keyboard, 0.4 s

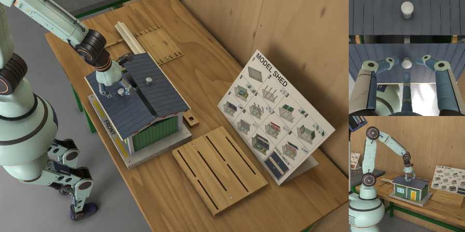R -193 1017 861, 23 97 12, 2 12 -99, 42, tips 0 -28 147, 25 14 146, -26 15 147. Base. Camera 1218, 0 81 59, 100 0 0

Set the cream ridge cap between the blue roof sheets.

> d1 r28 w32 k1 q3 x12 thumb 0 2 1 index -2 -2 0 middle 2 -1 0
